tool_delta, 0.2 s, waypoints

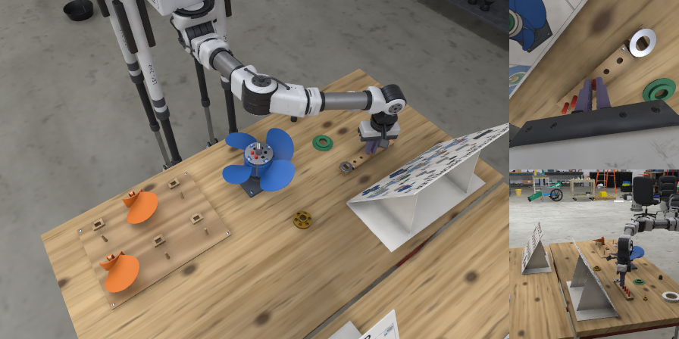R 370 907 710, 1 100 0, -100 1 -8, 9. Base. Camera 952, -1 82 57, 100 1 0

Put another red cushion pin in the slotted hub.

R500500492500500500491 B500500500
